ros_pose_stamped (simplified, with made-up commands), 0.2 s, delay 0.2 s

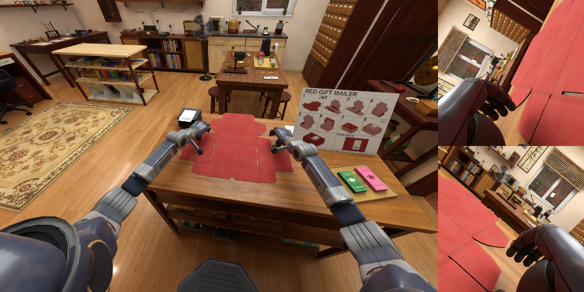R 728 -197 849, 49 13 -86, 84 22 50, 48, tips 15 17 124, 21 80 125, 4 80 125, -12 80 122, -27 82 109. L 723 187 848, 56 6 -82, -70 56 -44, 48, tips 13 -17 124, 21 -80 125, 4 -80 125, -12 -80 122, -27 -82 109. Base. Camera 114 11 1392, 69 10 -71, 14 -99 0
right_pose: {position: {x: 0.7280, y: -0.1966, z: 0.8494}, orientation: {x: 0.589, y: 0.765, z: 0.207, w: 0.159}}
right_gripper: {position: 0.0478}
right_thumb: {thumb_x: 0.0146, thumb_y: 0.0168, thumb_z: 0.1239}
right_index: {index_x: 0.0210, index_y: 0.0796, index_z: 0.1253}
right_middle: {middle_x: 0.0041, middle_y: 0.0796, middle_z: 0.1248}
right_ring: {ring_x: -0.0124, ring_y: 0.0801, ring_z: 0.1217}
right_little: {little_x: -0.0274, little_y: 0.0819, little_z: 0.1093}
left_pose: {position: {x: 0.7227, y: 0.1870, z: 0.8478}, orientation: {x: -0.457, y: 0.839, z: -0.115, w: 0.273}}
left_gripper: {position: 0.0480}
left_thumb: {thumb_x: 0.0132, thumb_y: -0.0166, thumb_z: 0.1242}
left_index: {index_x: 0.0210, index_y: -0.0796, index_z: 0.1253}
left_middle: {middle_x: 0.0041, middle_y: -0.0795, middle_z: 0.1248}
left_ring: {ring_x: -0.0124, ring_y: -0.0802, ring_z: 0.1216}
left_little: {little_x: -0.0274, little_y: -0.0819, little_z: 0.1093}
base: {forward: 0.0000, left: 0.0000, turn_left: 0.000}

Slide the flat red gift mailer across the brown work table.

right_pose: {position: {x: 0.6598, y: -0.2033, z: 0.8480}, orientation: {x: 0.587, y: 0.768, z: 0.204, w: 0.154}}
right_gripper: {position: 0.0533}
right_thumb: {thumb_x: 0.0156, thumb_y: 0.0118, thumb_z: 0.1249}
right_index: {index_x: 0.0209, index_y: 0.0797, index_z: 0.1253}
right_middle: {middle_x: 0.0041, middle_y: 0.0798, middle_z: 0.1248}
right_ring: {ring_x: -0.0124, ring_y: 0.0809, ring_z: 0.1217}
left_pose: {position: {x: 0.6504, y: 0.1803, z: 0.8456}, orientation: {x: -0.461, y: 0.838, z: -0.112, w: 0.270}}
left_gripper: {position: 0.0539}
left_thumb: {thumb_x: 0.0175, thumb_y: -0.0114, thumb_z: 0.1244}
left_index: {index_x: 0.0210, index_y: -0.0797, index_z: 0.1253}
left_middle: {middle_x: 0.0041, middle_y: -0.0797, middle_z: 0.1248}
left_ring: {ring_x: -0.0125, ring_y: -0.0800, ring_z: 0.1216}
base: {forward: 0.0000, left: -0.0001, turn_left: 0.000}
